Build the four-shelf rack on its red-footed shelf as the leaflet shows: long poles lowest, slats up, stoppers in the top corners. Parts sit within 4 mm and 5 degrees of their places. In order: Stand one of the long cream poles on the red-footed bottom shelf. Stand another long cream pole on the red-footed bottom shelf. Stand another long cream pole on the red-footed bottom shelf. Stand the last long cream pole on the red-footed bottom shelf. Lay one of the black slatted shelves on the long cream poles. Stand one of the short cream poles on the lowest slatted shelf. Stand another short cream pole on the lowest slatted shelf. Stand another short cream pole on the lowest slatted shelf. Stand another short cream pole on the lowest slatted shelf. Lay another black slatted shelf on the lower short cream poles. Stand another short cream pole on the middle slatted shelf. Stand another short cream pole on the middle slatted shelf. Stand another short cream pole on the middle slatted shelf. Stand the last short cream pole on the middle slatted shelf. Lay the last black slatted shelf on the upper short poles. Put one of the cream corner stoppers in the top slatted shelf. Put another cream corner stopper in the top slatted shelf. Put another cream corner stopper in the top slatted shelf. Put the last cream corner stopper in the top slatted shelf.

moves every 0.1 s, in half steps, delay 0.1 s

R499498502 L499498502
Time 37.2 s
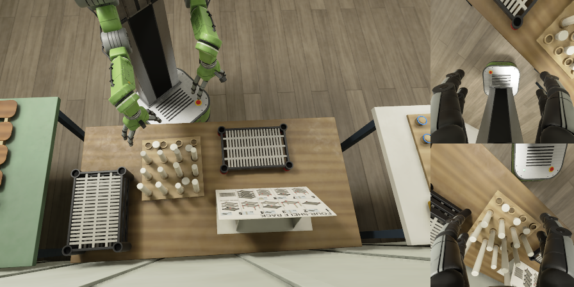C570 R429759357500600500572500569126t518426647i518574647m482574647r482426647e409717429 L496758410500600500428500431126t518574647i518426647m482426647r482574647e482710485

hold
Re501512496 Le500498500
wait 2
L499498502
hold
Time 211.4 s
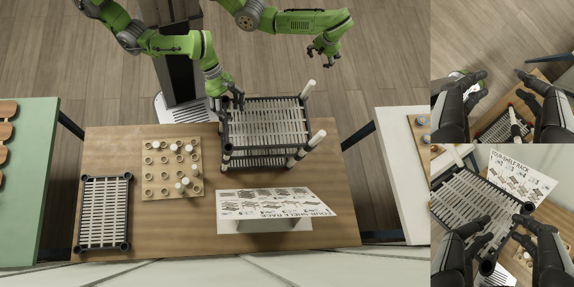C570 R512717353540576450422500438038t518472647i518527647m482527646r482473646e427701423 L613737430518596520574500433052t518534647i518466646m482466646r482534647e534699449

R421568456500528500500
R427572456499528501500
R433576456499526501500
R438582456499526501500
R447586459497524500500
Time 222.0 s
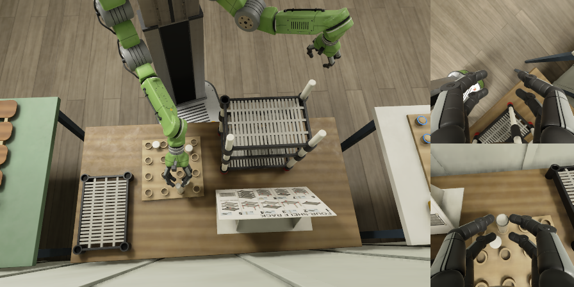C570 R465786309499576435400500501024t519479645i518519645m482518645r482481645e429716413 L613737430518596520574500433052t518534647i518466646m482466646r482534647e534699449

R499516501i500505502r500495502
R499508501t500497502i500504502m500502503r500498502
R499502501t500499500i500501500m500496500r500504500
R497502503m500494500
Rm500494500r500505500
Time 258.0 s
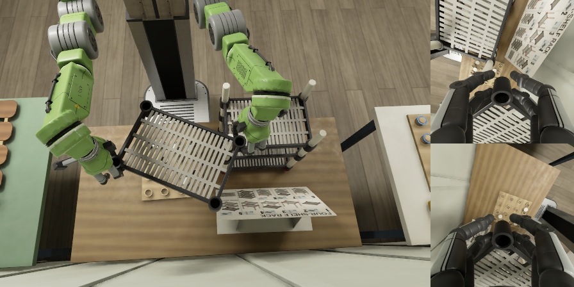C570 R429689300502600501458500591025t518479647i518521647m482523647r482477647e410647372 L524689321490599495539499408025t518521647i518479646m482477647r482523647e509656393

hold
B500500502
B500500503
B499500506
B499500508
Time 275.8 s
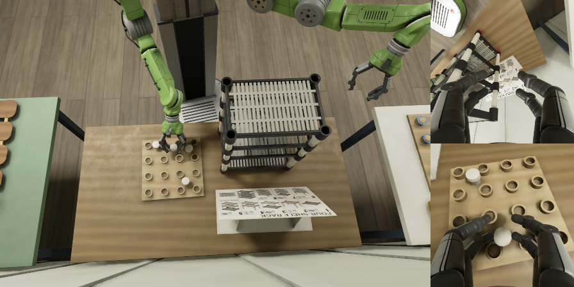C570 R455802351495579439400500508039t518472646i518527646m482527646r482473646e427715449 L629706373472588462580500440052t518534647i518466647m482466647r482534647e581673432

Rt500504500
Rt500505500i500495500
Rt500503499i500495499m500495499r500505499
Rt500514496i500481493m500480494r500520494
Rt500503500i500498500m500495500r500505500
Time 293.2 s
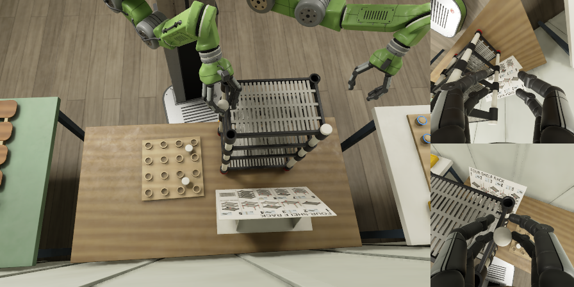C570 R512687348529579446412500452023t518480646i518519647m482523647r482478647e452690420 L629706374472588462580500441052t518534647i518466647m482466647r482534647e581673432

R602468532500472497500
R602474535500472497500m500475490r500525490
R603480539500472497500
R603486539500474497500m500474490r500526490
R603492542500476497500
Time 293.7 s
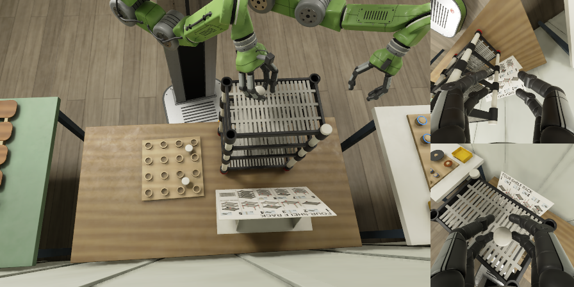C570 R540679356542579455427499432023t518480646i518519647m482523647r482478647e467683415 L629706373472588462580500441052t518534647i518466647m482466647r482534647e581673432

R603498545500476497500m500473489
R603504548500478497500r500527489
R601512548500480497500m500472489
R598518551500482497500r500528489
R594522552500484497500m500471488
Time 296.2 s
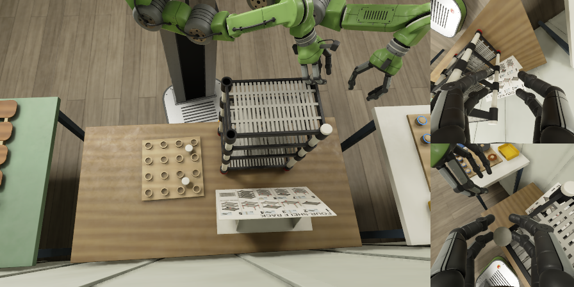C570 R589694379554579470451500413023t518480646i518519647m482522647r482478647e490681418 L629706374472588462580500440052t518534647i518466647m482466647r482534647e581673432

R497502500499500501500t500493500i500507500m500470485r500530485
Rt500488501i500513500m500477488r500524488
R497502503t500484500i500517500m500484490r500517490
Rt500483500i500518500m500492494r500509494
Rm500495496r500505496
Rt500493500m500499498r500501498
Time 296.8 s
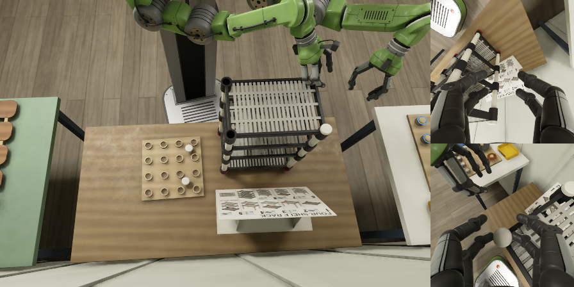C570 R589695379553579469451499413060t518461647i518538647m482523644r482477644e490681419 L629706374472588462580500440052t518534647i518466647m482466647r482534647e581673432

R496486502m500502499r500498499
R496468502m500505500r500495500
R489462500m500508502r500492501
R479470496m500513503r500487503
R452480490m500514503r500486503
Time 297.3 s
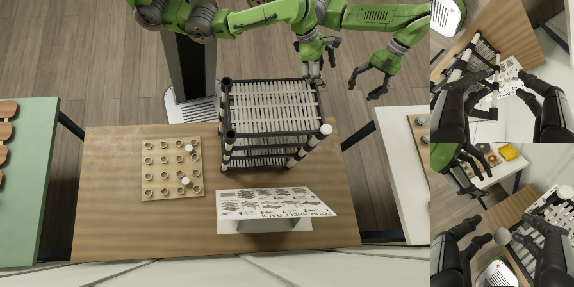C570 R588689379553579469451499413069t518457647i518542647m482529644r482471644e490678418 L629706374472588462580500440052t518534647i518466647m482466647r482534647e581673432

R422482481t500501500i500499500m500506502r500493502
R399486476t500505500i500495500m500497501r500503501
R387486474m500495500r500505500
R386488473500504500500t500505500i500495500m500495500r500505500
R386492473500510500500t500505500i500495500
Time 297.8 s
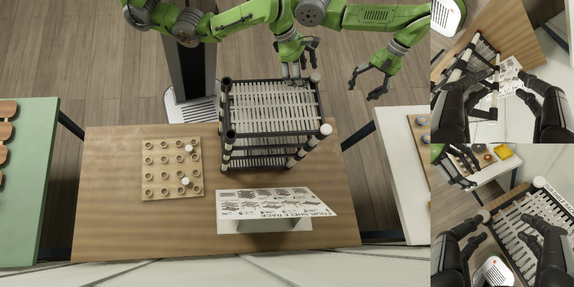C570 R569686374554578469451500413063t518461647i518539647m482535647r482465647e478684417 L629706373472588462580500440052t518534647i518466647m482466647r482534647e581673432

R387494474500512503500t500505500i500495500
R386496473500514503500t500507499i500489498m500489498r500511498
R387498471500516503500t500502500i500498500m500499500r500501500
R386504473500518503500m500501500
R386508473501520501500i500503501m500505501r500495501
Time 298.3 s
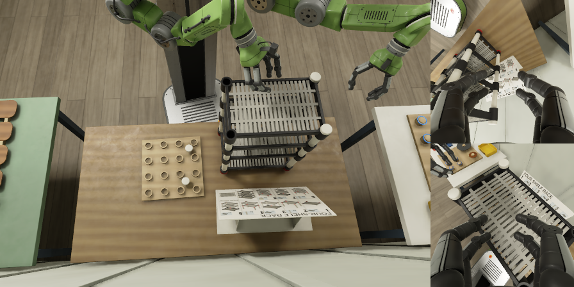C570 R540684367551578464442500418046t518468646i518530646m482528646r482472646e461689419 L629706374472588462580500440052t518534647i518466647m482466647r482534647e581673432

R386514473501520501500
R389522473500520503500
R390530474500522503500
R394542475499524501500
R400554478499524501500
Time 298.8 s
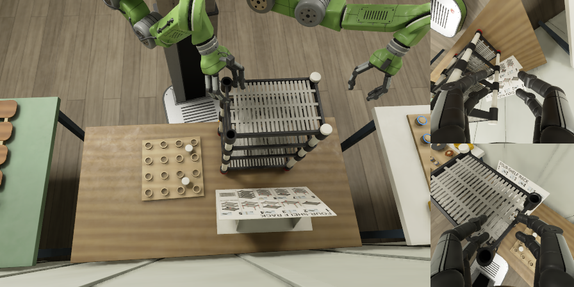C570 R511689359544578456429500430050t518467647i518533647m482533647r482467646e445695425 L629706374472588462580500440052t518534647i518466647m482466647r482534647e581673432

R407568479500522503500
R417580480500524503500
R427592484501524501500
R439598486500524500500
R449604490499522501500
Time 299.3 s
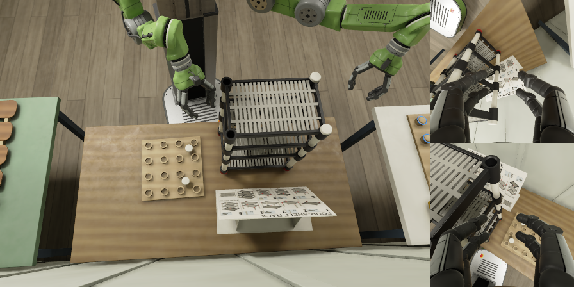C570 R487709353533578448415500447050t518467647i518533647m482533647r482467646e431707440 L629706374472588462580500440052t518534647i518466647m482466647r482534647e581673432

R457606493499522501500
R464608494500522500500
R472610495500522500500
R476612497500520500500
R480614498500518500500
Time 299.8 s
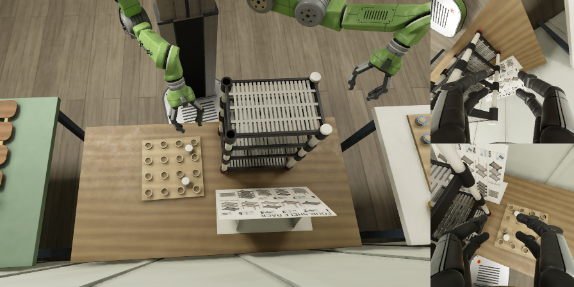C570 R478735351523579443407500463050t518467647i518533647m482533647r482467646e426712449 L629706374472588462580500440052t518534647i518466647m482466647r482534647e581673432

R484614499500516500500
R487614499499516501500
R489614500499514501500
R492614500500512500500
R494612500500508500500
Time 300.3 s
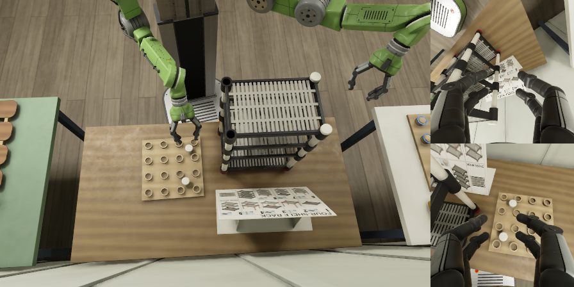C570 R474765350513579440403499477050t518467647i518533647m482533647r482467646e423716452 L629706374472588462580500440052t518534647i518466647m482466647r482534647e581673432

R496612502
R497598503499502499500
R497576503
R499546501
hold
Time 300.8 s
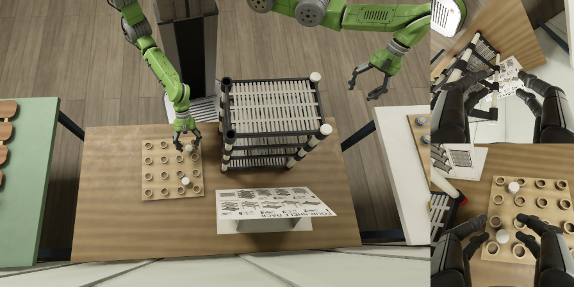C570 R474791350511579439402499481050t518467647i518533647m482533647r482467646e425719449 L629706373472588462580500440052t518534647i518466647m482466647r482534647e581673432

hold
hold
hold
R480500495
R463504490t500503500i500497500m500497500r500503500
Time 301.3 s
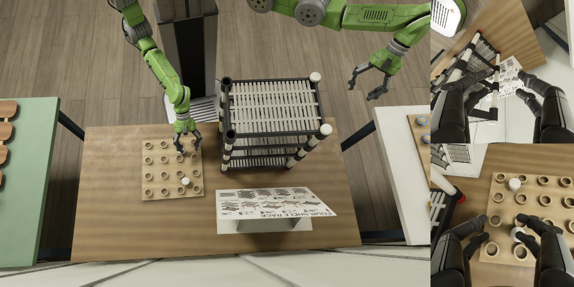C570 R474793350511579439402499481050t518467647i518533647m482533647r482467646e425719449 L629706374472588462580500440052t518534647i518466647m482466647r482534647e581673432

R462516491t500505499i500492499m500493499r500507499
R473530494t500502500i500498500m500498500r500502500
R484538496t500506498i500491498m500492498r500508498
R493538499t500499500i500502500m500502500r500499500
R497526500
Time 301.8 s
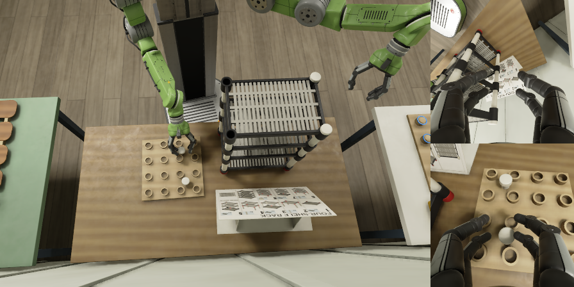C570 R467800348511579439402500481038t518472646i518526646m482527646r482473646e427720449 L629706374472588462580500440052t518534647i518466647m482466647r482534647e581673432

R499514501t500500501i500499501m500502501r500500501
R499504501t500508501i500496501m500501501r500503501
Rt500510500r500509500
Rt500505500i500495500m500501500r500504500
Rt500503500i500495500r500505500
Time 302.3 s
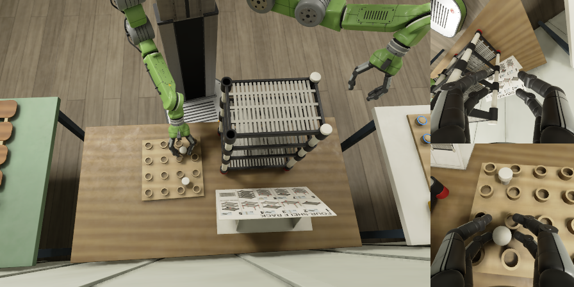C570 R467803348511579439402499481032t518477647i518525647m482529647r482475646e427721448 L629706374472588462580500440052t518534647i518466647m482466647r482534647e581673432

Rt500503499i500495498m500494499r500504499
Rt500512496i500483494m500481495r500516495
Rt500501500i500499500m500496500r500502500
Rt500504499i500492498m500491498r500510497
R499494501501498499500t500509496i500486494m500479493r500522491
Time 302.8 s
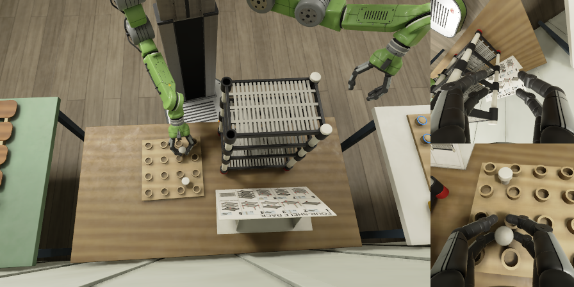C570 R467803348511579439402499481013t518485645i518514644m482526646r482479646e427721448 L629706374472588462580500440052t518534647i518466647m482466647r482534647e581673432

R499474501t500513494i500481491m500476491r500525489
R497450500t500493502i500509503m500492500r500500501
R499422501m500491500
R500404500m500489500
R501392499t500496502m500489500r500503500
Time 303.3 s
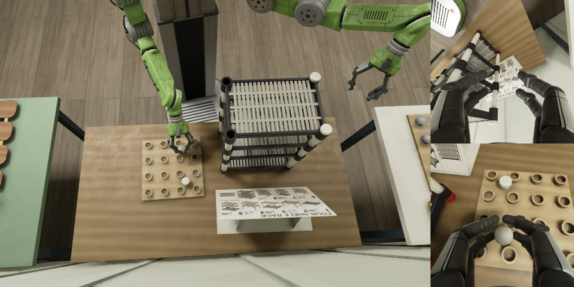C570 R467791348512579440402500480017t518483646i518515645m482524647r482477648e425718452 L629706374472588462580500440052t518534647i518466647m482466647r482534647e581673432

R503390497m500490499r500505499
R506388497m500490498r500507498
R507388496r500509498
R508388494500498500500m500490497
R511390494500494500500r500511497
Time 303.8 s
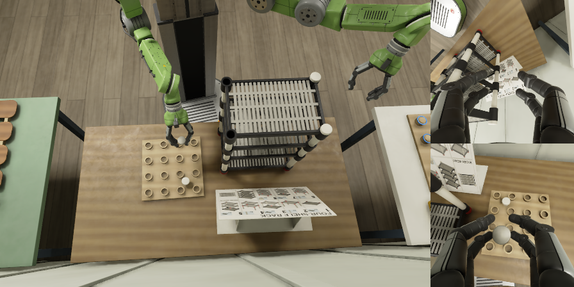C570 R468762347513579440402500480023t518481647i518519646m482521648r482475648e425715453 L629706374472588462580500440052t518534647i518466647m482466647r482534647e581673432

R515390492500490500500m500490496r500512497
R518390492500488500500r500513496
R521390489500486500500m500489496r500514496
R525392488500486500500m500489495r500515495
R529394486500486500500r500515495
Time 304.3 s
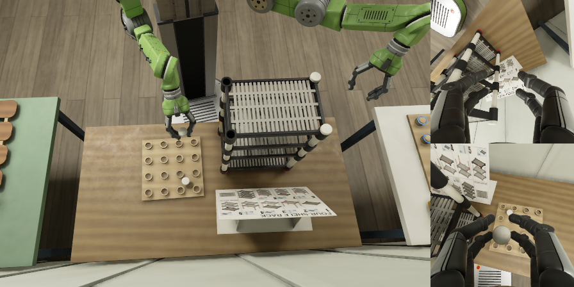C570 R474734345519579441405500470023t518481647i518519646m482522648r482476648e429712445 L629706374472588462580500440052t518534647i518466647m482466647r482534647e581673432

R535396483500484500500m500488495r500516495
R540398480500484500500r500516495
R545402479500486500500m500486496r500516495
R553406476501486499500m500486495r500517494
R560412474501488499500m500485495
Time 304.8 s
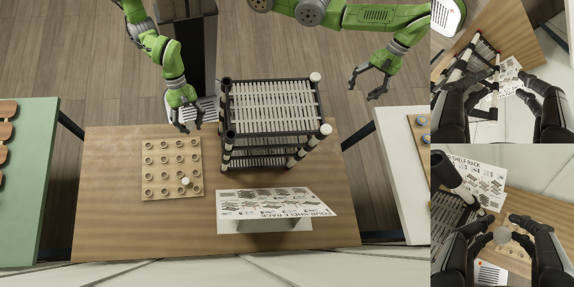C570 R483710341525579444409500459023t518481647i518519646m482523647r482477647e437706431 L629706374472588462580500440052t518534647i518466647m482466647r482534647e581673432

R568422471500488500500m500484495r500518494
R575430466499490499500r500518494
R581438463m500483495r500519494
R581446463499498499500m500482495
R573460469m500481494r500520494
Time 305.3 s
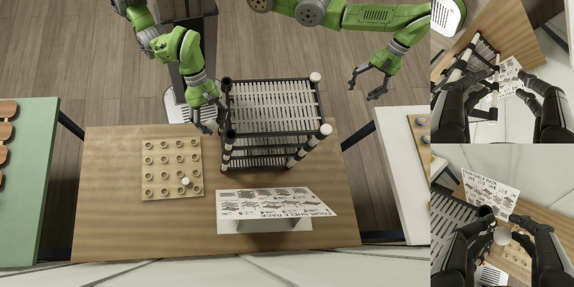C570 R505690331530579447413500451023t518481647i518519646m482523647r482478647e454691409 L629706373472588462580500441052t518534647i518466647m482466647r482534647e581673432

R559474475
R532494486m500480493r500520493
R511508494m500479493
R499510501m500478493r500521493
R496504502m500478492r500521492
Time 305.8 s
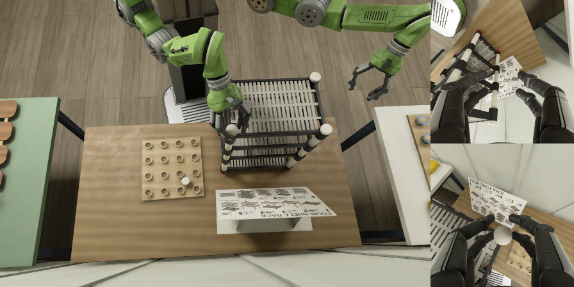C570 R516686326530579447413500451023t518481647i518519646m482523647r482478647e460688404 L629706373472588462580500441052t518534647i518466647m482466647r482534647e581673432

Rm500477492r500522492
hold
Rm500476492
R497502503m500475491r500523491
R497508506
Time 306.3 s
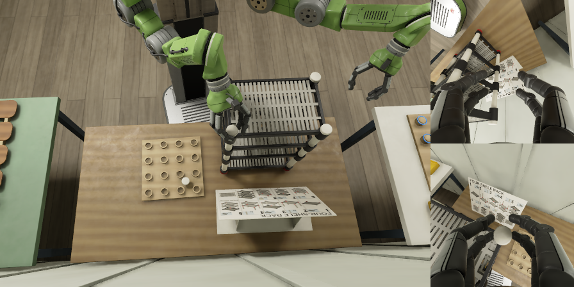C570 R516687326531579446413500451023t518481647i518519646m482523647r482478647e459689405 L629706373472588462580500440052t518534647i518466647m482466647r482534647e581673432

R496518507r500524491
R496524504m500474490
R496528502
R496526502m500473489r500525490
R496520502m500472489
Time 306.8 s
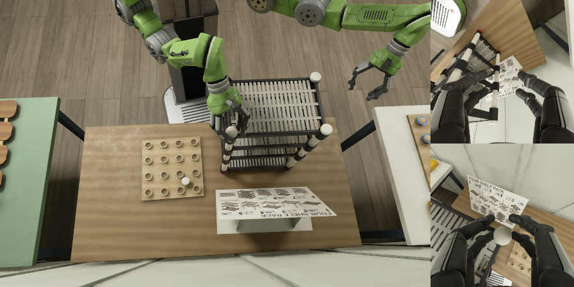C570 R515692327531579446413500451023t518481647i518519646m482523647r482478647e458693407 L629706374472588462580500440052t518534647i518466647m482466647r482534647e581673432

Rr500526490
hold
Rm500471488r500526489
Rr500527489
Rt500494499i500506500m500476489r500521490
R499502501t500489500i500512501m500482491r500515492
